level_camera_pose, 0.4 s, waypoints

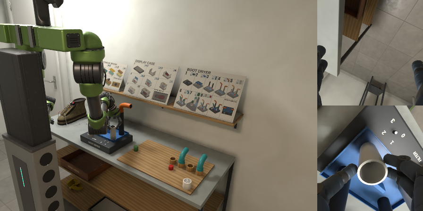R -307 748 1521, -8 100 -3, -95 -9 -30, 39, tips 0 -28 144, 12 28 146, -12 29 146. L -809 773 1515, -21 90 38, -35 29 -89, 126, tips 0 75 145, 12 -74 147, -12 -74 147. Base. Camera 1700, 1 35 94, 100 -4 0
R423687630492600497405491470039t500500500i500500500m500500500 L298693629479590538465529411126t500500500i500500500m500500500 B500500500

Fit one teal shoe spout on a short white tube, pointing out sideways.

R436672622494600502401494487050t500493501i500504500m500504500
